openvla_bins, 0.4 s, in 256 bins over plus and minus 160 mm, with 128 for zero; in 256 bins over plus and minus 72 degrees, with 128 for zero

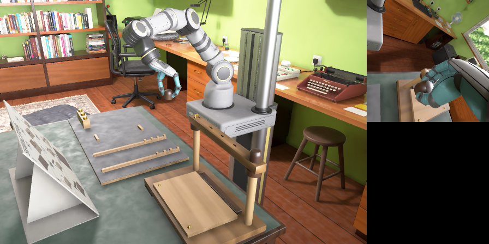R -50 -96 999, -1 91 42, 95 15 -29, 21, tips 13 23 104, 19 56 105, 5 58 105. Base. Camera 620, 0 -91 -42

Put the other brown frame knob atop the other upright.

180 155 104 127 105 117 21 128 128 128 128 128 128 128 128 128 128 128 128
